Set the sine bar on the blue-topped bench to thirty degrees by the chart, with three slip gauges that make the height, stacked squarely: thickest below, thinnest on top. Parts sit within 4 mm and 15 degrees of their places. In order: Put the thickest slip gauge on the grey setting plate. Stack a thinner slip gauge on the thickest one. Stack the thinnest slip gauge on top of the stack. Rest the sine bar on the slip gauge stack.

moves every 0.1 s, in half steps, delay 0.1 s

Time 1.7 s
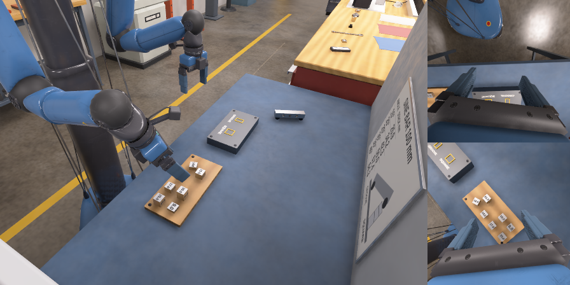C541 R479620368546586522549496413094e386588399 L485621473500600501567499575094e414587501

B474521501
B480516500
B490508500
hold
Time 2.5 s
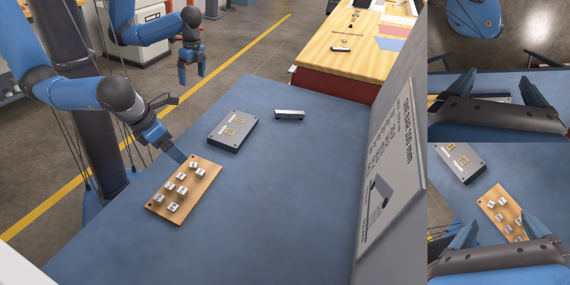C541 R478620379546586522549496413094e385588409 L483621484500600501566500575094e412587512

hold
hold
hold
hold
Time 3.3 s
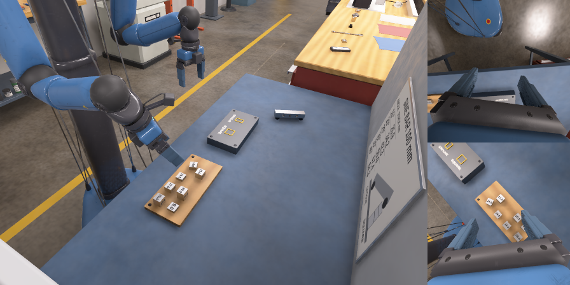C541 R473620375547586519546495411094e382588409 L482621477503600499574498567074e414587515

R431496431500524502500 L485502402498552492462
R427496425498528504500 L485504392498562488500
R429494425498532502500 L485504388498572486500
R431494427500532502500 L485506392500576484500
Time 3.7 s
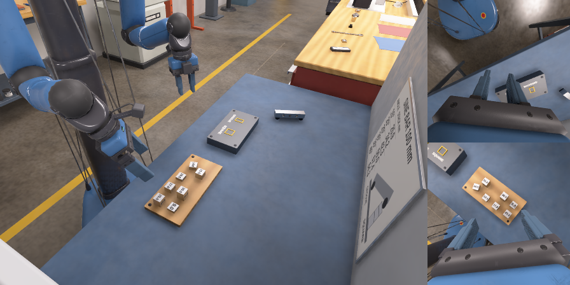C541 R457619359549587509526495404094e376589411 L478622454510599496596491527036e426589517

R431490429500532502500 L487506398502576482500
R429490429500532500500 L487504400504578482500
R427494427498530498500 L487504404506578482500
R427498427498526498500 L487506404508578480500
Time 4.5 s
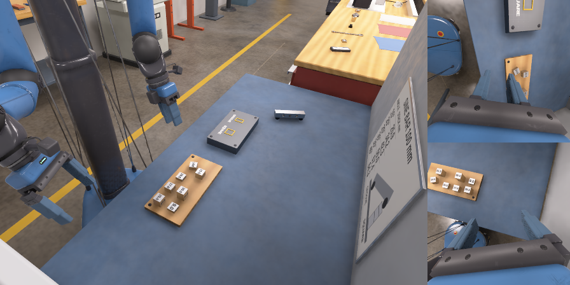C541 R429619332550586491491495401094e370589409 L472625411530594485555470422036e438590496

R492506494 L489506404516574474500
L487506400518572472500
L485508396520568472500
L485510394522566472500
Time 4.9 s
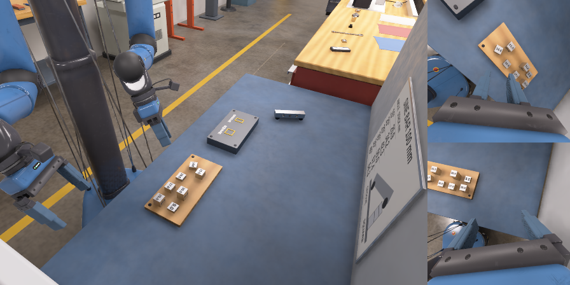C541 R428620331550586491491495401094e370589409 L468627389540589479499477403036e439587479

L485514394522560474500
L485516398520552478500
L487516410516540482500
L491516428510528486500
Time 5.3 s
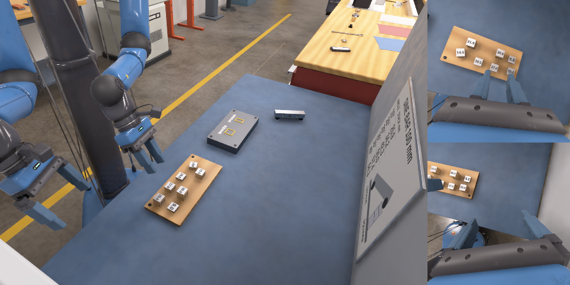C541 R428620331550586491491495401094e370589409 L465630366546585475458497409036e437580461

L494512452504516492500
L496508474502506498500
L500504490
hold
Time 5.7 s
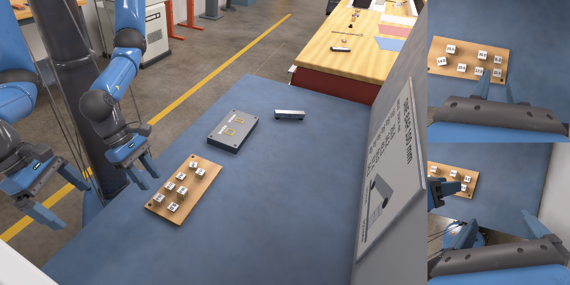C541 R428620331550586491491495401094e370589409 L463633359548584474451501413036e436576454

hold
hold
hold
hold
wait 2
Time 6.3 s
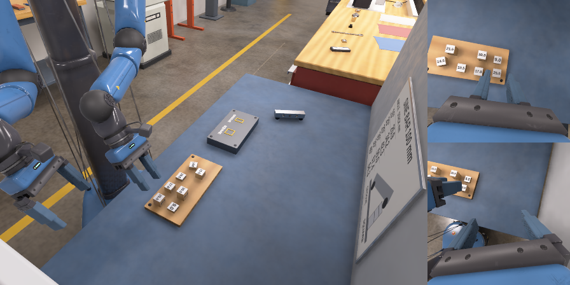C541 R428620331550586491491495401094e370589409 L464633359547584474451501413036e436576454

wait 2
L508508498
L516520496
L520536492498500500500
L522550492
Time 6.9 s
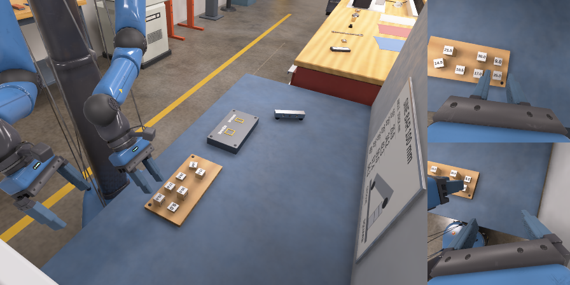C541 R428620331550586491491495401094e370589409 L466637358548584474452500413036e437575452

L516546494
L508534498
L502524500
L500516500
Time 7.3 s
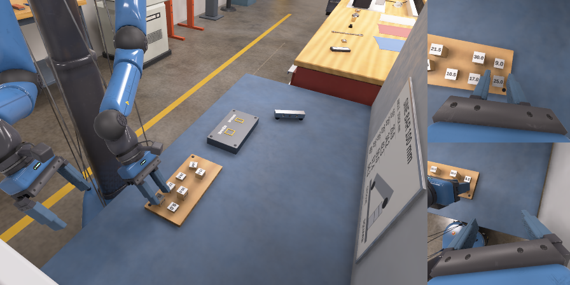C541 R428620331550586491491495401094e370589409 L469646357548584474452500413036e438573449

L500510500
hold
hold
L498498500500500500464
hold
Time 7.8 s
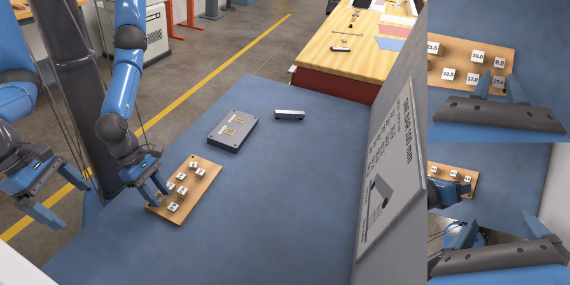C541 R428620331550586491491495401094e370589409 L469647357548584473451500413036e438572448

hold
hold
hold
hold
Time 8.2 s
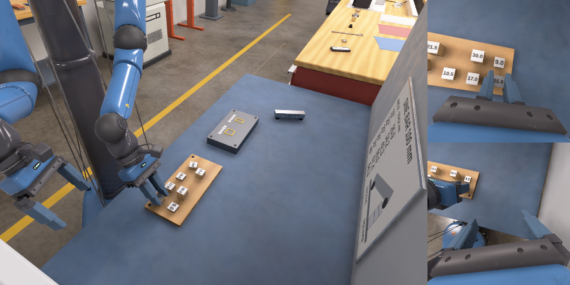C541 R428620331550586491491495401094e370589409 L469647357548584473451500413024e438572448

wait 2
L502488500
L502472502
L504448508
L512434520
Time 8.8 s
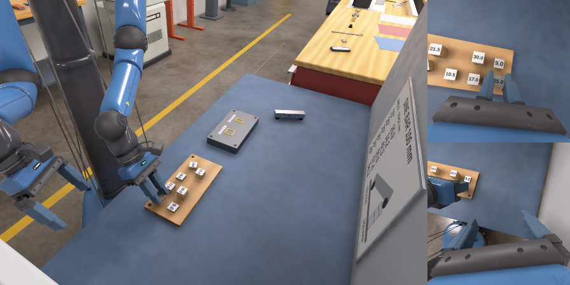C541 R428620331550586491491495401094e370589409 L469643357547584474451500413024e439575451

L530446546
L549468570
R500498502 L557484583
L561492587
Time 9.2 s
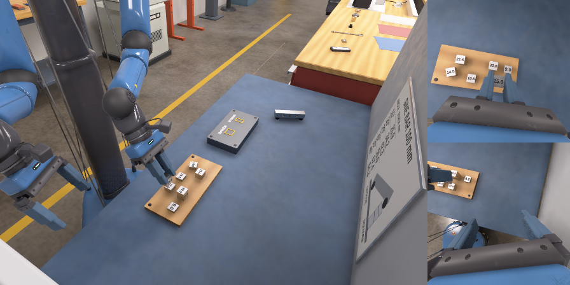C541 R428620331550586491491495401094e370589409 L477633368547584473451499413024e441583466

L561496585
L559496585
L557496585
L557496583
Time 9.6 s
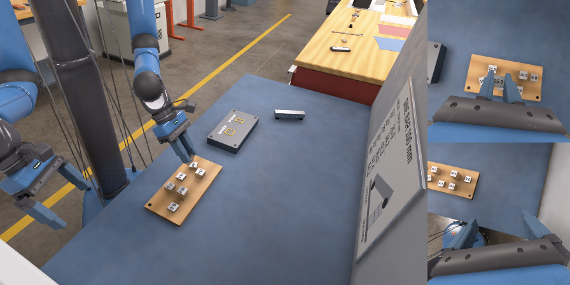C541 R428620331550586491491495401094e370589409 L491632388547584473451499413024e442588482

L557496585
L557494585
L559494585
L559496585
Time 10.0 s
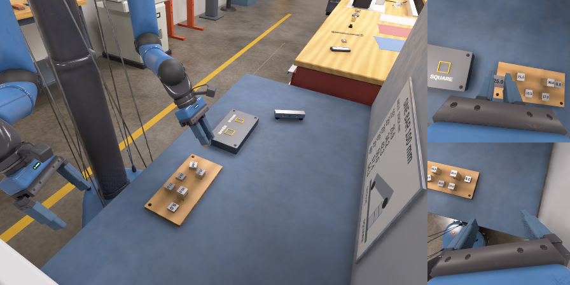C541 R428620331550586491491495401094e370589409 L504631406547584473451499413024e441590495

L557496585
L555498583
L553506578
L545518568
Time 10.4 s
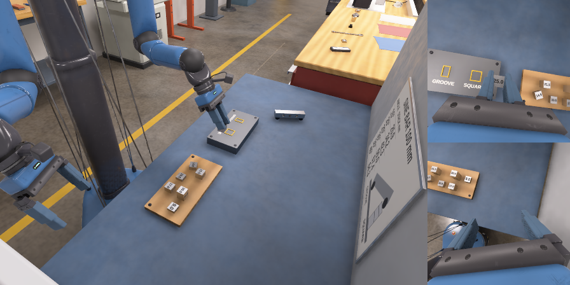C541 R428620331550586491491495401094e370589409 L517630425547584473451499413024e437590502

L528530544
L512540520
L504532506
L500520500
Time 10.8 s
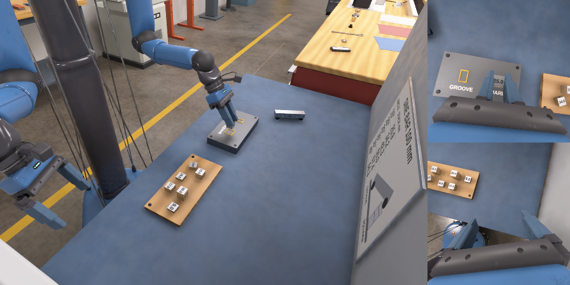C541 R428620332550586491491495401094e370589409 L523638433547584473451500413024e436590503

L500508500
hold
L500498500
hold
hold
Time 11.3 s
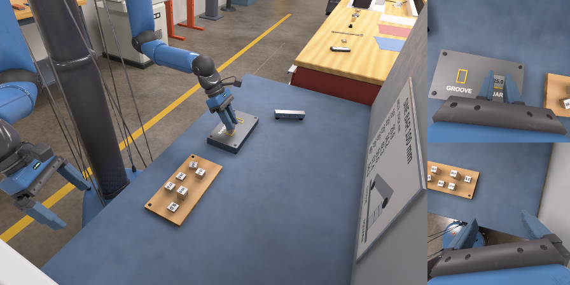C541 R428620331550586491491495401094e370589409 L523640433548584474451500413024e436590503

L498502500
L496506500
L496510502
L498510502
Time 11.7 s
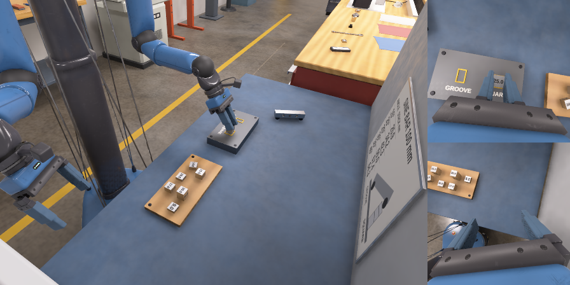C541 R428620331550586491491495401094e370589409 L522641433548584473451500413024e436590503

L500510500
L500506500
L500502500
hold
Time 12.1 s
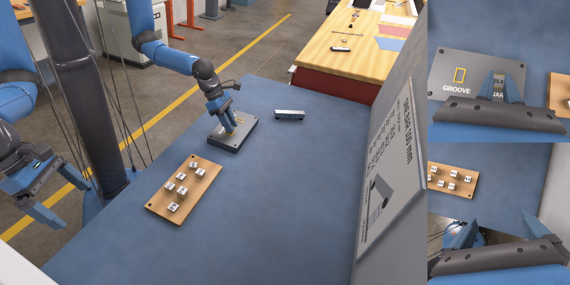C541 R428620331550586491491495401094e370589409 L522642433548584473451500413024e436590503

hold
L500500500500500500513
hold
hold
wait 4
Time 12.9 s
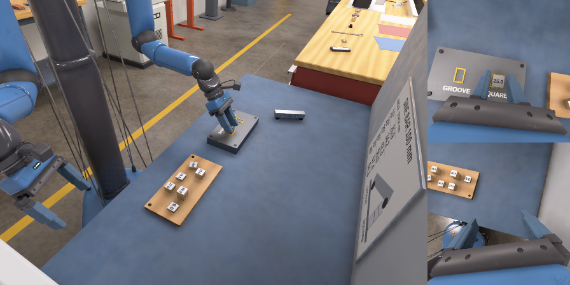C541 R428620331550586491491495401094e370589409 L522643433548584473451500413037e436590503

hold
L498488502
L494472502
L482452494500498500500
L470440480500494502500
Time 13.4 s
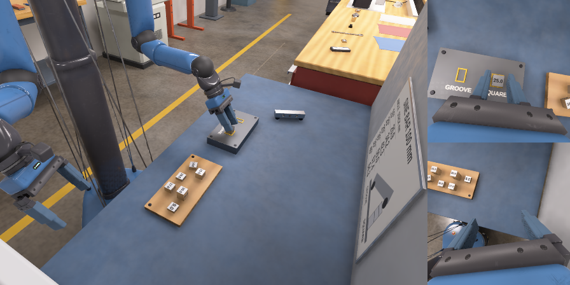C541 R428620331550586491491495401094e370589409 L521638433548584474452500412037e435590504

L454456456500488502500
L439480435502482502500
L433494425502478504500
L433496423500478504500
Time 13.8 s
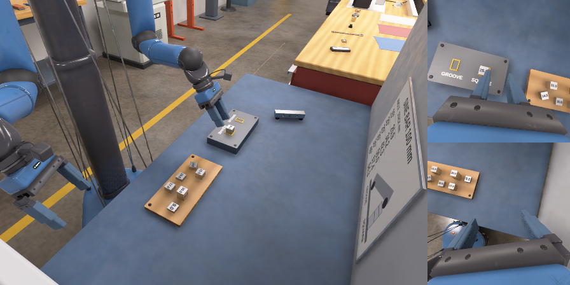C541 R428620332550586491491495401094e370589409 L510630423549585479462500408037e438590500

L433496423500478502500
L431498425500476502500
L433502425500478502500
L435506429500482502500
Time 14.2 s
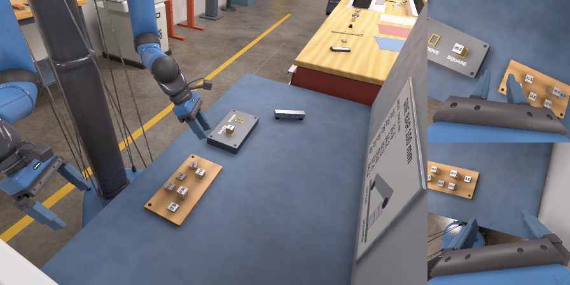C541 R428620331550586491491495401094e370589409 L494630406551585489479500402037e441589486

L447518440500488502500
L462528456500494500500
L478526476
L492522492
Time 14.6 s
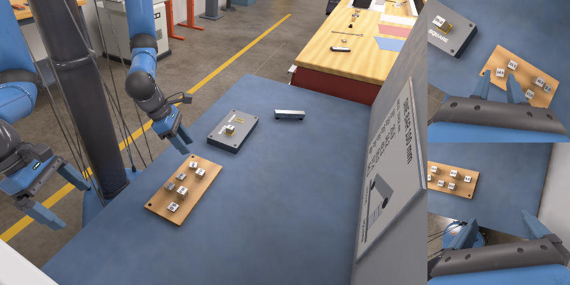C541 R428620331550586491491495401094e370589409 L483634394552585493487500401037e441587477

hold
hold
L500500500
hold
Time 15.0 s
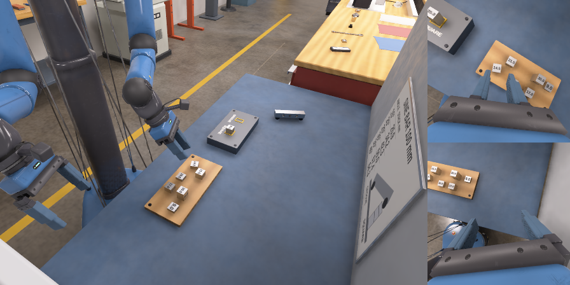C541 R428620332550586491491495401094e370589409 L483637393552585493487500401037e441587476

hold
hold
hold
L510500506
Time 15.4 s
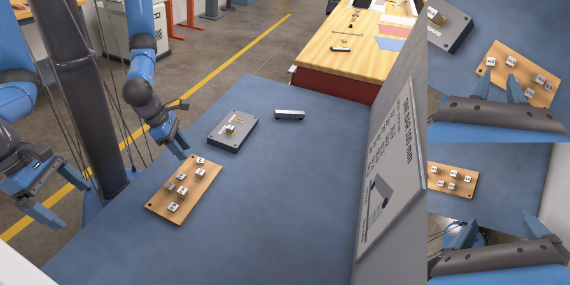C541 R428620331550586491491495401094e370589409 L483637393552585493487500401037e441587476

L522502512500498502500
L538508520500496502500
L552516524500496500500
L544532518500496500500
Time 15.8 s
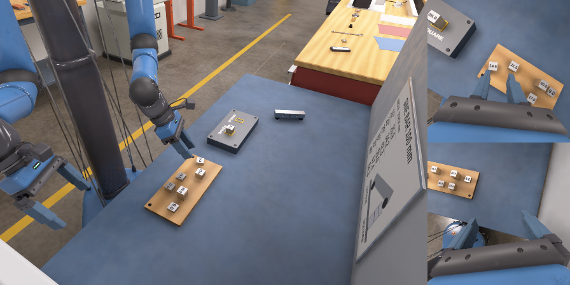C541 R428620331550586491491495401094e370589409 L490638396551586494489500401037e443587478

L528544508
L516540502
L508530500500500500500
L504520500
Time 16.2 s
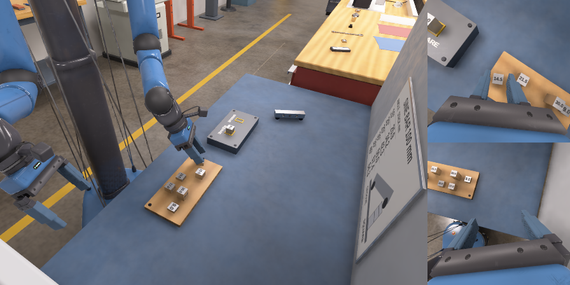C541 R428620331550586491491495401094e370589409 L496647398551586495490500400037e444586477

L502514500
L502508500
hold
hold
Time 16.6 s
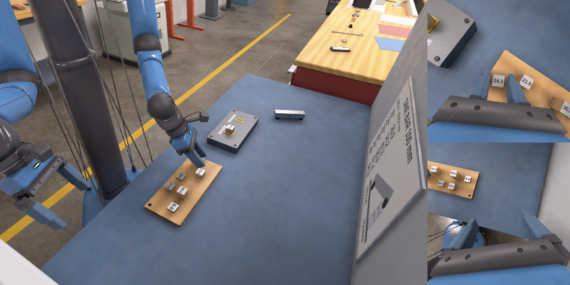C541 R428620331550586491491495401094e370589409 L496650398551586495490500400037e444586477

L500498500500500500464
hold
hold
hold
hold
